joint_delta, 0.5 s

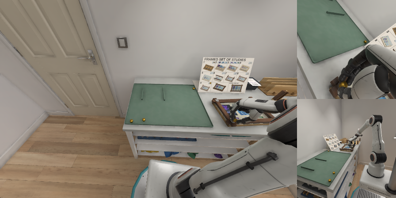R joints 55 13 99 13 87 -130, 446 -325 82, -2 0 -100, 81 59 -1, 11, tips 22 48 177, 34 79 178, 9 82 178, -14 61 79, -31 60 72. Torso joints 340. Base. Camera 21 167 609, 70 10 -71, 15 -99 0

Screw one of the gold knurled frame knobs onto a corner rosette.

R500504504504493498489t502517495i498492497m500492497r500500500l501500500 B500500500
